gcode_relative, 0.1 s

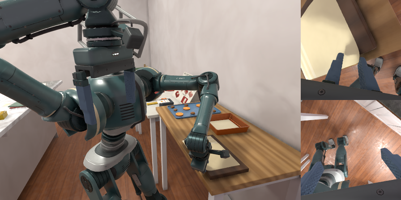R 294 -295 432, 0 0 -100, 0 -100 0, 110. L 400 81 45, 2 54 -84, -2 -84 -54, 29. Base. Camera 546 -541 563, -51 79 -33, 85 52 -5

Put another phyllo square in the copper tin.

T2 G91 G1 X0.0 Y0.3 Z0.1 A0.0 B0.0 C0.0 S24.7
